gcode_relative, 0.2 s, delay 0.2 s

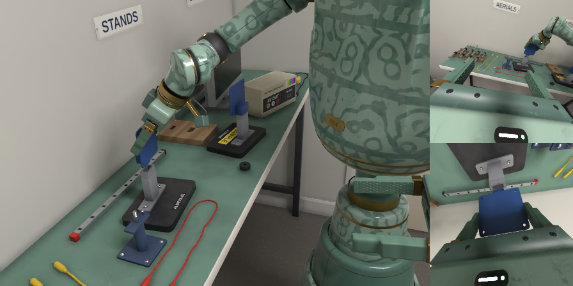R 516 -195 188, 47 -36 -81, 61 79 0, 92. L 344 292 256, 74 -67 -12, -67 -74 -2, 110. Base. Camera 645 570 567, -32 -82 -47, -92 39 -7

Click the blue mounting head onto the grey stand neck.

T1 G91 G1 X0.7 Y0.0 Z-7.9 A0.0 B0.0 C0.0 S81.3
